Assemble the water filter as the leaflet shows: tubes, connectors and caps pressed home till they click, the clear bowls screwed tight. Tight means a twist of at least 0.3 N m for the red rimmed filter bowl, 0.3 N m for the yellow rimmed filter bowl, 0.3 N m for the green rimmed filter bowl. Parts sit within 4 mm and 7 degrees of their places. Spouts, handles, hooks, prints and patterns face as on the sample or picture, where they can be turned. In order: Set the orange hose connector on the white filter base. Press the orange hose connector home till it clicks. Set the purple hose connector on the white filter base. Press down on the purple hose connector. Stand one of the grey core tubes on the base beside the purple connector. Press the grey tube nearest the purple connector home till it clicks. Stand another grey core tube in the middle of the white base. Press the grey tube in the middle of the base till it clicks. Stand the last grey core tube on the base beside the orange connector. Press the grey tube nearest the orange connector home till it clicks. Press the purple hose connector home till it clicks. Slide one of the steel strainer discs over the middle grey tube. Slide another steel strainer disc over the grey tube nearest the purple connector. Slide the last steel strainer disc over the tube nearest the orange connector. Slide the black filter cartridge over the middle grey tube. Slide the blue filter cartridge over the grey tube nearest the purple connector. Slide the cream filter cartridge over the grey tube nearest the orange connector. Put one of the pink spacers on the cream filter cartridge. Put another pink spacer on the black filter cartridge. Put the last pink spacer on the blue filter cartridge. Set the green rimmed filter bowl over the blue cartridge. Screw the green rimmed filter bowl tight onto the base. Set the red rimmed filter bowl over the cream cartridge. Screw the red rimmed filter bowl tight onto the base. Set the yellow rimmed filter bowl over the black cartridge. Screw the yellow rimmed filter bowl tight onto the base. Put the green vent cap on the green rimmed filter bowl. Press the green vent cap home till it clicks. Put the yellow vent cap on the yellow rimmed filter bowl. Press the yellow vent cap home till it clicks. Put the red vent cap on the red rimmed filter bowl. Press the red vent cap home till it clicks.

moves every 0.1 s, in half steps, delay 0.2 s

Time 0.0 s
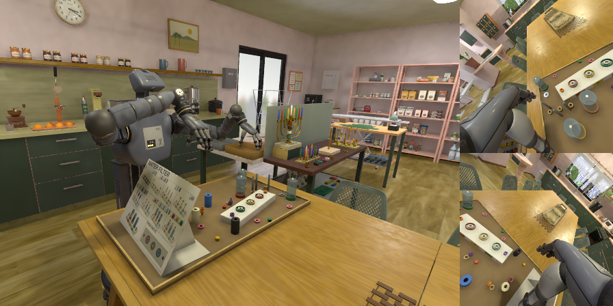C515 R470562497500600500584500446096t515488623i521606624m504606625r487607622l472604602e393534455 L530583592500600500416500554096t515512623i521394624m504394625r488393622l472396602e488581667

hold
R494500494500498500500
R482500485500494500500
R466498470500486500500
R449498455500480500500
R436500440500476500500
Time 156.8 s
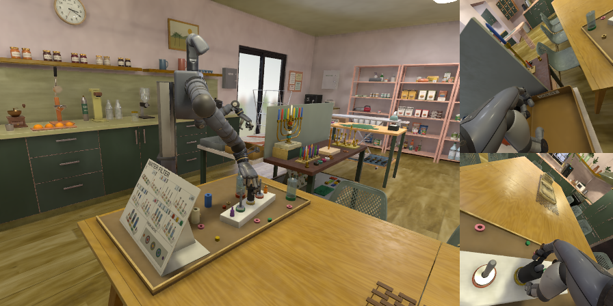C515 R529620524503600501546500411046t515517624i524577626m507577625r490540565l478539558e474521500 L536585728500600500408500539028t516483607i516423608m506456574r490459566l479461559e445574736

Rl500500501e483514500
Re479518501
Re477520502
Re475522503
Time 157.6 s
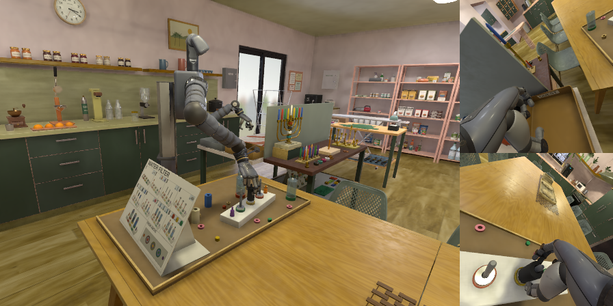C515 R529620524503600501546500411046t515517624i524577626m507577625r490541566l479539560e465528501 L536585728500600500408500539028t516483607i516423608m506456574r490459566l479461559e445574737

R500500500e452552520
Re450558527
Re448562534
Re450562539
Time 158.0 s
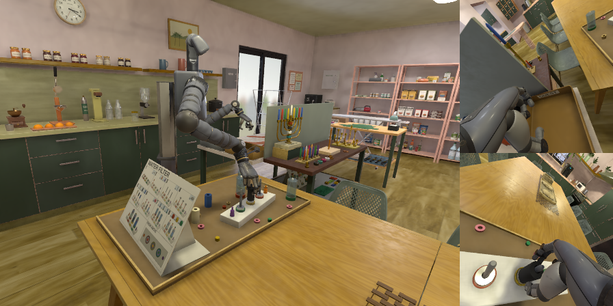C515 R529620524503600501546500411046t515517624i524577626m507577625r490541566l479539560e456538504 L536585728500600500408500539028t516483607i516423608m506456574r490459566l479461559e445574737

Re465546532
hold
hold
R500488500
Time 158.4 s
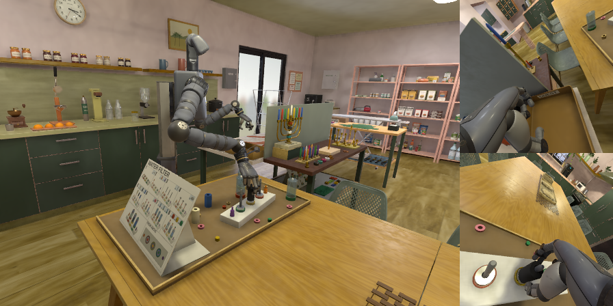C515 R529620524503600501546500411046t515517624i524577626m507577625r490541566l479539560e447549511 L536585728500600500408500539028t516483607i516423608m506456574r490459566l479461559e445574737

R500472500
R498452501500502500500
R492442501500504500500t500499500m500501500
R474450503500510500500
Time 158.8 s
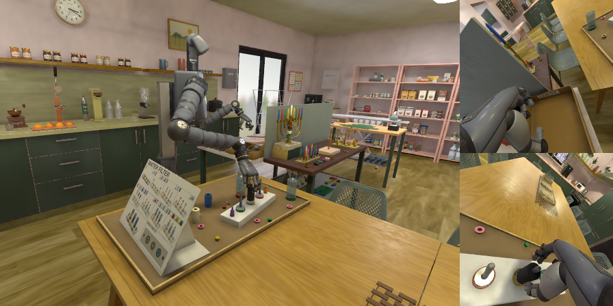C515 R529616524503600501546500411046t515517624i524577626m507577625r490541566l479539560e446548510 L536585728500600500408500539028t516483607i516423608m506456574r490459566l479461559e445574736

R453470506501516502500e471488498
R429498509501526502500e457502509
R410520509499532503500e442514523
R402532510499536503500e435518532
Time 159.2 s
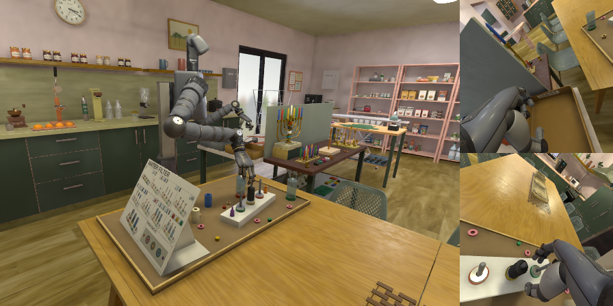C515 R522608524503600501538500407047t515516624i524577626m507578625r490541566l479539560e442545508 L536585728500600500408500539028t516483607i516423608m506456574r490459566l479461559e445574736

R400534511501536502500e432514535
R400536513501536502500e433512537
R402534512499536503500e435510539
R410532509499534503500e440506539
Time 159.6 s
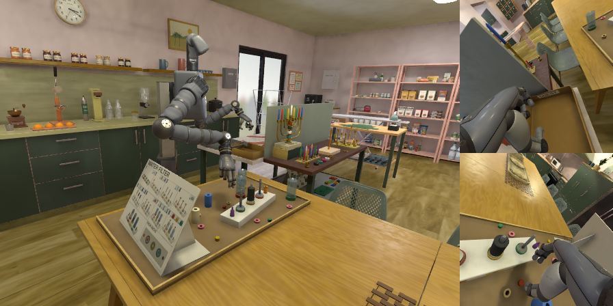C515 R501614526502600501512500401047t515516624i524577626m507578625r490541566l479539560e429547514 L536585728500600500408500539028t516483607i516423608m506456574r490459566l479461559e445574737

R420528508499528503500e447502536
R439522507501522502500e460498530
R455516506501516502500e471498521
R473510501500510500500
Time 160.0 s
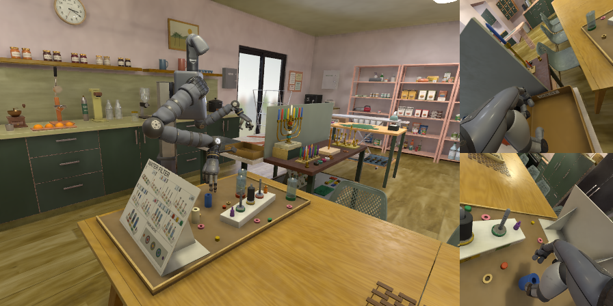C515 R483620528500600500489500401047t515516624i524577626m507578625r490541566l479539560e416549523 L536585728500600500408500539028t516483607i516423608m506456574r490459566l479461559e446574737

R485506501500506500500
R494502500
hold
R500500500
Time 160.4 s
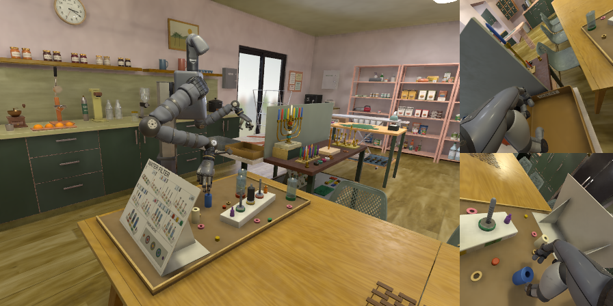C515 R478622529501600500482500402047t515516624i524577626m507578625r490541566l479539560e411548526 L536585728500600500408500539028t516483607i516423608m506456574r490459566l479461559e445574737

hold
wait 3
R500512500
R500524500
R499536503501502502500
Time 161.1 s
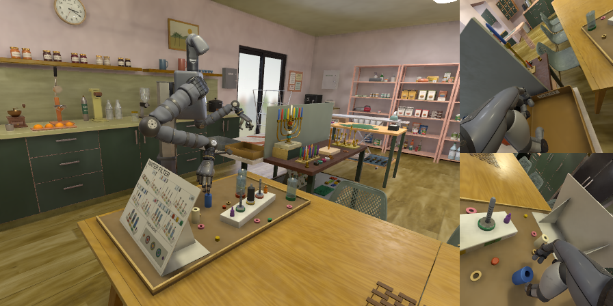C515 R477623529500600500482500402047t515516624i524577626m507578625r490541566l479539560e411548526 L536585728500600500408500539028t516483607i516423608m506456574r490459566l479461559e445574737

R500542500e511518507
R500536500
R500526500t500505500i500495500m500496500
R500514500m500495500
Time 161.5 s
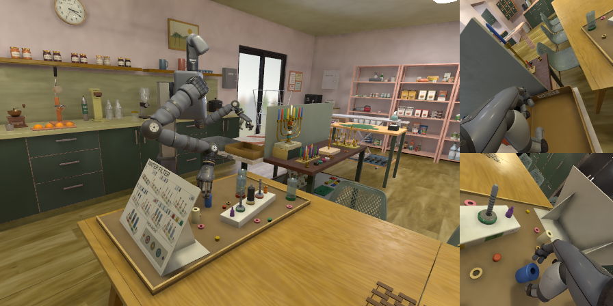C515 R477630529499600500482500402047t515516624i524577626m507578625r490541566l479539560e412551528 L536585728500600500408500539028t516483607i516423608m506456574r490459566l479461559e445574737

R500506500t500505500i500494500
Rt500504500i500494500m500496500
Rt500504500i500494500m500496500
Rt500504500i500494500m500496500
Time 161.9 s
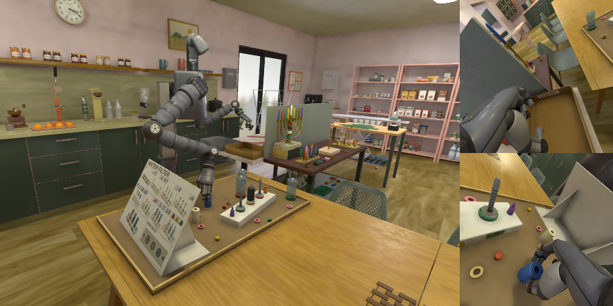C515 R477633529499600500482500402038t515520624i524572626m507574625r490541566l479539560e413553529 L536585728500600500408500539028t516483607i516423608m506456574r490459566l479461559e445574736

Rt500505500i500499500m500496501
Rt500499500m500496501
Rm500495500
Rt500504499i499496499m500499499
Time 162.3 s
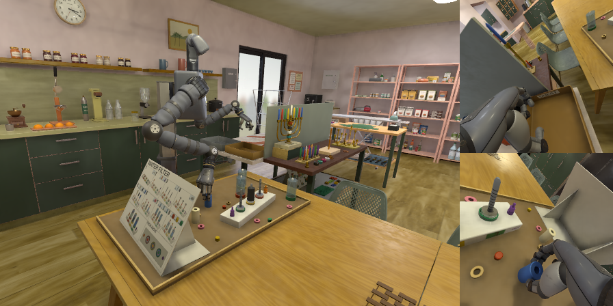C515 R477633529499600500482500402031t515523625i524568626m507569626r490541566l479539560e413553529 L536585728500600500408500539028t516483607i516423608m506456574r490459566l479461559e445574736

R500488500t501511498i499494499m500498499r500500498l500500499
R500474500m500500499r500500497l501500497
R504456499500498500500m500497499
R505442496t501510498i499494498r500500497l501501497e497474480
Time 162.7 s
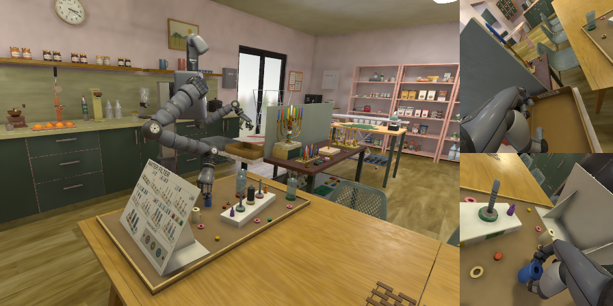C515 R477632529500600500482500402030t515523624i524567626m507568626r490541565l478539559e413553529 L536585728500600500408500539028t516483607i516423608m506456574r490459566l479461559e445574736

R514430491500494500500t501510498i499493498m499495498r500500497l501501497e502468471
R522424485500490500500t501511498i499493498e506468470
R533426479500488500500t501513497m500494498r500500497l500500498e514470467
R542432476498484501500l500500498e521472465
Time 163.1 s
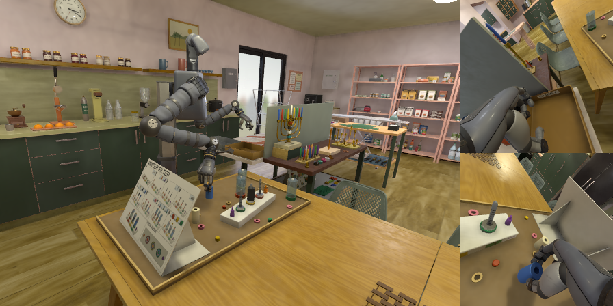C515 R479619528500600500485500401029t515524624i524567625m506568625r490540561l479540555e412547525 L536585728500600500408500539028t516483607i516423608m506456574r490459566l479461559e445574736

R552440468500480500500r500501497l500500498e529472464
R561446463500476500500l500501498e525486476
R570454458500472500500e522504490
R577460453500470500500t500512497r500501498e525518497
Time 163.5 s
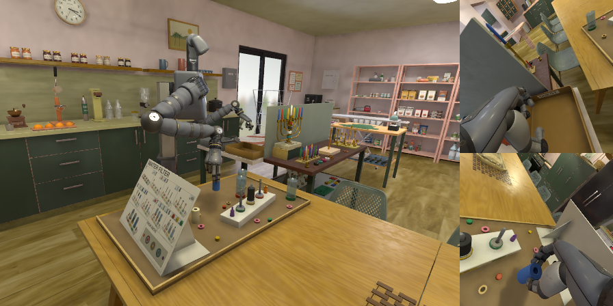C515 R488606523499600500495500400028t515524624i524566625m506568625r490541559l479540553e416541517 L536585728500600500408500539028t516483607i516423608m506456574r490459566l479461559e446574737

R580462450500470500500e532512488
R578464452500470500500r500501499l500501499e535516490
R568472458500474500500e532510488
R554484467499478498500
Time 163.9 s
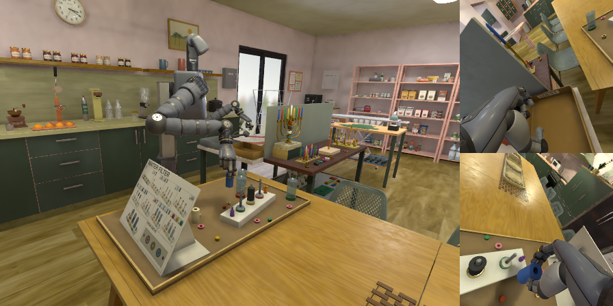C515 R503597513499600500517500401028t515524624i524566625m506568625r490542557l478541552e422543515 L536585728500600500408500539028t516483607i516423608m506456574r490459566l479461559e445574737

R535500479499486498500
R517512489499492498500
R505514496
R500512500
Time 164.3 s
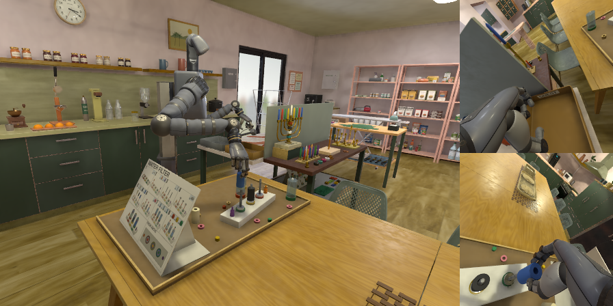C515 R516594506499600500533501405028t514524624i524566625m506568625r490542556l478542551e428544512 L536585728500600500408500539028t516483607i516423608m506456574r490459566l479461559e445574737

hold
hold
hold
hold
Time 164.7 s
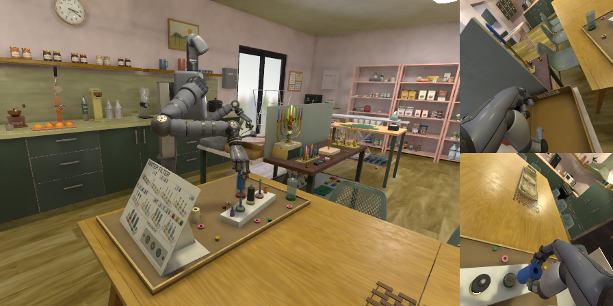C515 R516596506500600500534500406028t514524624i524566625m506568625r490542556l478542551e428544513 L536585728500600500408500539028t516483607i516423608m506456574r490459566l479461559e445574737

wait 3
R503500501497500499500
R503502501497500497500
R503508501
R500516500
R500522500
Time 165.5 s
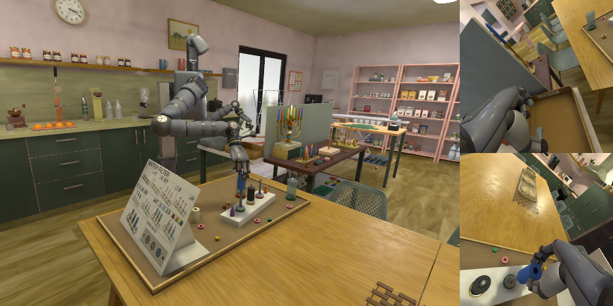C515 R517596506501600499534498406028t514524624i524566625m506568625r490542556l478542551e428544513 L536585728500600500408500539028t516483607i516423608m506456574r490459566l479461559e445574737

R500526500e503502501
R500534500e503504501
R500544500e504510505
R500554500e503516509
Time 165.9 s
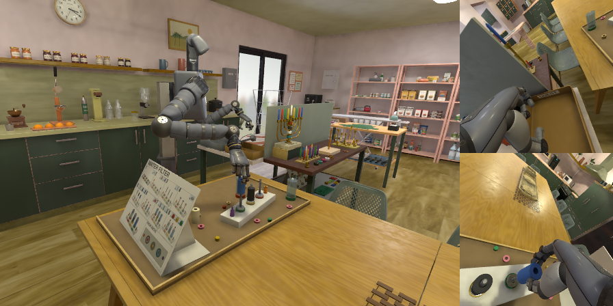C515 R517602506501600499534498406028t514524624i524566625m506568625r490542556l478542551e428545513 L536585728500600500408500539028t516483607i516423608m506456574r490459566l479461559e445574737

R500556500e504518511
R498548501e503516509
R498536501e503512508
R500524500e502510506
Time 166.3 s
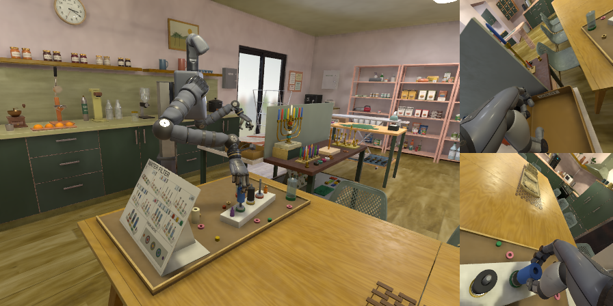C515 R517613506501600499534499406028t514524624i524566625m506568625r490542556l478542551e429548515 L536585728500600500408500539028t516483607i516423608m506456574r490459566l479461559e445574736

R500518500t501509498i499495499m500495498e503508503
R498512501t500503500i500498500m500498500
R500504500t500499500i500501500m500501500
Rt500498500i500502500m500502500
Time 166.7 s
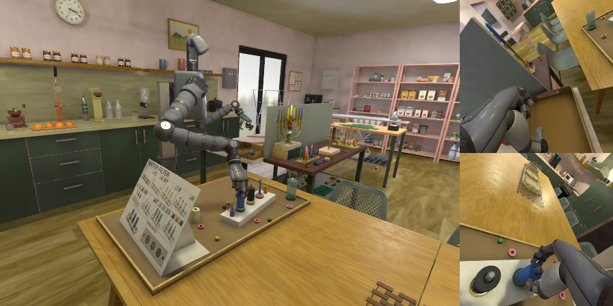C515 R516618506501600499534498406029t514524624i524566625m506568625r490542556l478542551e430551516 L536585728500600500408500539028t516483607i516423608m506456574r490459566l479461559e445574737

Rt500497500i500504500m500504500
Rt500496500i500505500m500505500
Rt500494500i500509500m500507500r500500503l500499504
Rt501496500i500507500r500499504l500499503
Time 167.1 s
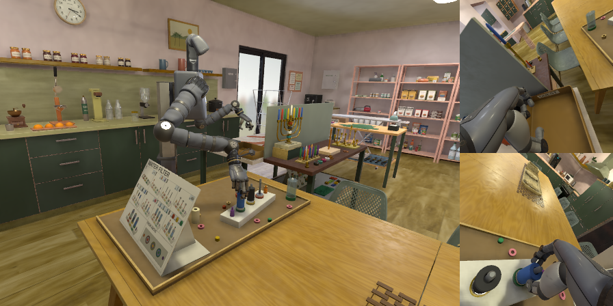C515 R517618506501600499534498406034t514521624i524569626m506571625r490542556l478542551e430551516 L536585728500600500408500539028t516483607i516423608m506456574r490459566l479461559e446574737

Rr500498507l501498506
R500498500l500499503
R500486500r500499505l500500503
R498472501r500500502l500500502
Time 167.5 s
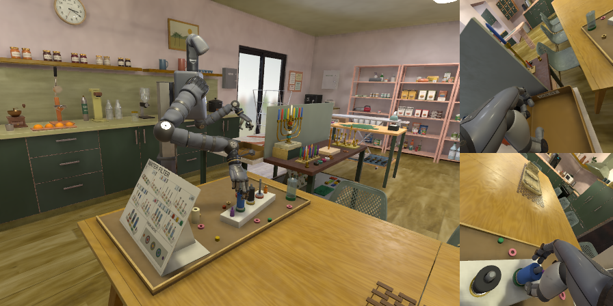C515 R517618506501600499534498406045t515517624i524577626m506577625r490541561l478540555e430551516 L536585728500600500408500539028t516483607i516423608m506456574r490459566l479461559e446574737

R496456499498502501500r500500502
R490450497500506500500t500499500i500501500m500501500
R474470493500518500500l501500501e484494504
R455496489500530500500e478504515
